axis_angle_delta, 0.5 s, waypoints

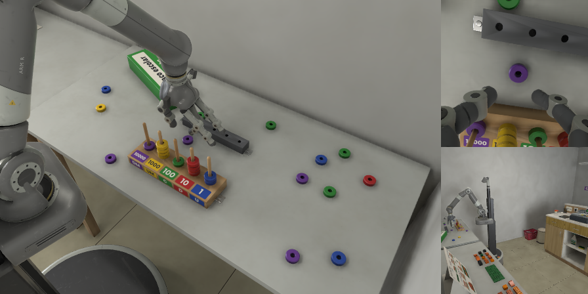R 528 36 81, -1 0 -100, 36 -93 0, 46, tips 0 -36 176, 30 124 157, 0 34 178, -30 124 157. Base. Camera 94 -692 880, 43 53 -73, 77 -64 -2

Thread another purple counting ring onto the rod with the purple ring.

position: 1.3 -0.3 -3.6; rotation: -0.02 -0.04 -1.00 11.6; gripper: 4.6; thumb: 0.0 0.1 0.0; index: 0.0 0.0 0.0; middle: 0.0 0.0 0.0; ring: 0.0 0.0 0.0
